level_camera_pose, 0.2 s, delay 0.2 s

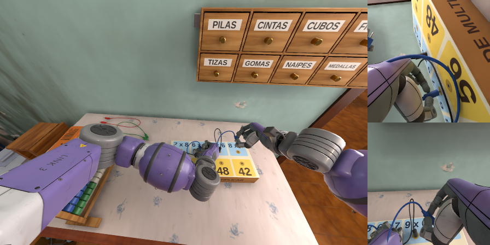R 197 371 288, -53 82 21, 38 1 93, 0, tips 20 35 106, 19 55 108, 6 45 63, -10 44 56. L 72 457 316, -40 48 78, -90 -5 -44, 4, tips 16 -32 108, 19 -56 107, 7 -46 62, -11 -43 56. Base. Camera 534, 0 69 72, 100 0 0
R549593322447582521538501593000t500500500i500500500m500500500r500500500 L518614329460548578410495456004t500500500i500500500m500500500r500500500 B500500500

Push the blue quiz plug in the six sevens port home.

R549593322447582521538500593000t501510496i502489493 L518613329476580555409501458009t501503499i499493500m500502507r501502506
